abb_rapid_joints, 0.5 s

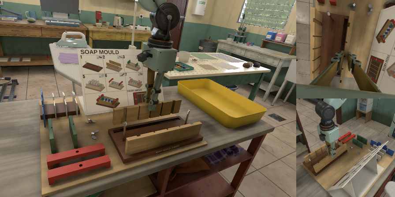R joints 13 50 79 0 51 165, 925 -213 123, 0 0 -100, -2 100 0, 15. Torso joints 155. Camera 562 -785 484, 46 77 -45, 88 -46 13
MoveAbsJ [13.5,49.7,79.0,0.2,51.4,165.4], vmax, fine, tool0;
g_MoveTo 15.3;
Set_torso [154.9];

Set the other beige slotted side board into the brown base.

MoveAbsJ [14.8,50.6,78.8,0.0,50.6,164.6], vmax, fine, tool0;
g_MoveTo 8.3;
